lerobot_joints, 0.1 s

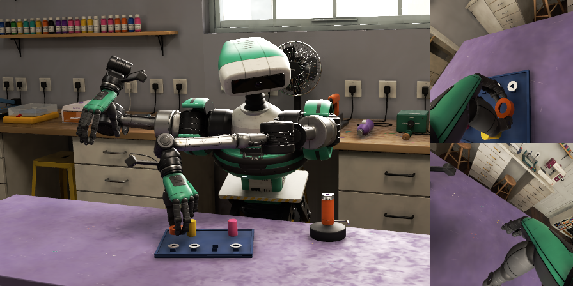R joints 131 87 -73 119 84 -101 45, 445 -366 1061, 0 0 -100, 96 -29 0, 96, tips 15 -12 123, 21 106 124, 4 106 125, -13 107 122, -28 104 102. L joints 112 -14 -94 47 60 -98 100, 637 -81 865, 0 -1 -100, -74 -67 0, 33, tips 15 -21 124, 24 -69 125, 6 -70 125, -10 -40 60, -21 -39 54. Torso joints 127. Base. Camera 2161 484 1401, -94 -28 -19, -28 96 -3
{"right_j1.pos": 131.2, "right_j2.pos": 86.9, "right_j3.pos": -73.1, "right_j4.pos": 119.2, "right_j5.pos": 84.2, "right_j6.pos": -100.5, "right_j7.pos": 45.2, "right_grip.pos": 100, "right_thumb_x.pos": 15.0, "right_thumb_y.pos": -12.0, "right_thumb_z.pos": 123.1, "right_index_x.pos": 21.1, "right_index_y.pos": 105.6, "right_index_z.pos": 124.2, "right_middle_x.pos": 4.0, "right_middle_y.pos": 106.3, "right_middle_z.pos": 125.3, "right_ring_x.pos": -12.5, "right_ring_y.pos": 106.7, "right_ring_z.pos": 121.6, "right_little_x.pos": -28.1, "right_little_y.pos": 104.4, "right_little_z.pos": 102.2, "left_j1.pos": 111.9, "left_j2.pos": -14.0, "left_j3.pos": -93.5, "left_j4.pos": 46.6, "left_j5.pos": 60.5, "left_j6.pos": -97.8, "left_j7.pos": 100.2, "left_grip.pos": 35, "left_thumb_x.pos": 15.3, "left_thumb_y.pos": -21.3, "left_thumb_z.pos": 124.3, "left_index_x.pos": 23.7, "left_index_y.pos": -69.1, "left_index_z.pos": 125.4, "left_middle_x.pos": 6.1, "left_middle_y.pos": -70.0, "left_middle_z.pos": 125.3, "left_ring_x.pos": -9.6, "left_ring_y.pos": -39.9, "left_ring_z.pos": 60.0, "left_little_x.pos": -20.8, "left_little_y.pos": -39.2, "left_little_z.pos": 54.4, "t1.pos": 126.7, "forward.pos": 0.0, "left.pos": 0.0, "turn_left.pos": 0.0}

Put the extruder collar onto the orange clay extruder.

{"right_j1.pos": 131.2, "right_j2.pos": 87.0, "right_j3.pos": -73.1, "right_j4.pos": 119.2, "right_j5.pos": 84.2, "right_j6.pos": -100.5, "right_j7.pos": 45.2, "right_grip.pos": 100, "right_thumb_x.pos": 14.9, "right_thumb_y.pos": -12.0, "right_thumb_z.pos": 123.1, "right_index_x.pos": 21.1, "right_index_y.pos": 105.6, "right_index_z.pos": 124.3, "right_middle_x.pos": 3.9, "right_middle_y.pos": 106.3, "right_middle_z.pos": 125.3, "right_ring_x.pos": -12.6, "right_ring_y.pos": 106.7, "right_ring_z.pos": 121.6, "right_little_x.pos": -28.1, "right_little_y.pos": 104.3, "right_little_z.pos": 102.2, "left_j1.pos": 115.6, "left_j2.pos": -15.1, "left_j3.pos": -90.9, "left_j4.pos": 43.9, "left_j5.pos": 61.0, "left_j6.pos": -101.8, "left_j7.pos": 98.5, "left_grip.pos": 19, "left_thumb_x.pos": 16.3, "left_thumb_y.pos": -32.7, "left_thumb_z.pos": 122.3, "left_index_x.pos": 22.8, "left_index_y.pos": -63.1, "left_index_z.pos": 124.3, "left_middle_x.pos": 6.0, "left_middle_y.pos": -64.0, "left_middle_z.pos": 123.5, "left_ring_x.pos": -9.6, "left_ring_y.pos": -40.5, "left_ring_z.pos": 58.3, "left_little_x.pos": -20.6, "left_little_y.pos": -39.2, "left_little_z.pos": 53.1, "t1.pos": 126.8, "forward.pos": -0.1, "left.pos": 0.0, "turn_left.pos": 0.0}
